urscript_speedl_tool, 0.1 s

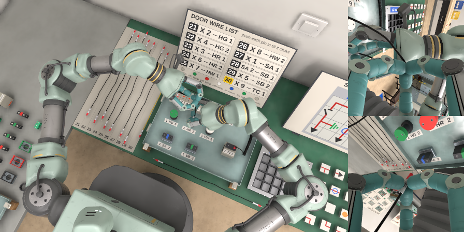R 60 992 270, -59 80 14, 1 18 -98, 5, tips 0 -11 133, 9 5 133, -8 5 133. L 72 862 292, 78 53 -34, 63 -69 35, 0, tips 0 6 133, 6 -4 134, -7 -4 134. Base. Camera 1196, 0 96 27, 100 0 0

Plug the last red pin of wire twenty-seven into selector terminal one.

speedl(in_tool([0.000, 0.000, 0.000, 0.00, 0.00, 0.00]), a=5) # right
rq_move(255) # right
set_thumb([0.000, 0.000, -0.013]) # right
set_index([-0.014, -0.003, -0.018]) # right
set_middle([0.011, -0.012, -0.021]) # right
speedl(in_tool([0.000, 0.000, 0.000, 0.00, 0.00, 0.00]), a=5) # left
rq_move(255) # left
set_thumb([0.000, 0.000, 0.000]) # left
set_index([0.000, 0.000, 0.000]) # left
set_middle([0.000, 0.000, 0.000]) # left
set_base([0.000, 0.000, 0.00])
